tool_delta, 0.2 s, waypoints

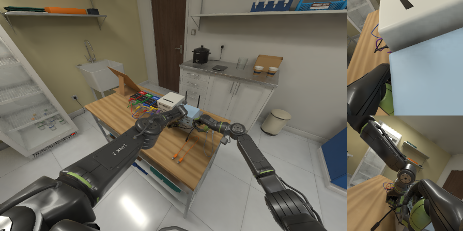R 118 477 481, -62 72 31, -53 -67 51, 0, tips 17 36 107, 20 49 108, 6 46 63, -10 43 55, -22 42 50. L 9 599 612, 28 95 17, 88 -18 -44, 7, tips 18 -31 107, 18 -63 107, 7 -42 73, -10 -41 64, -21 -39 58. Base. Head 16 39. Camera 628, 0 63 77, 100 0 0

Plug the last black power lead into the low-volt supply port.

R500500500500500500501t501511494i502489492m500500500r500500500l500500500 L500500500500500500504t500501499i499497500m500499502r500500502l500500501 B500500500
